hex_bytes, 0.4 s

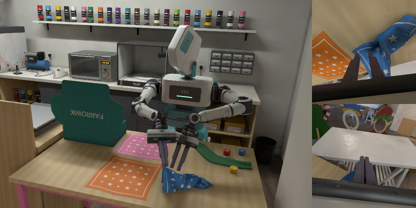R 59 556 908, 11 41 -91, -99 0 -12, 2. L 123 686 1084, -32 84 -43, 83 3 -56, 27. Base. Camera 747, 1 32 95, 100 -4 0

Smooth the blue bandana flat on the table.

800800800800800800FFF7C570292381A7D98B5C9A800800800
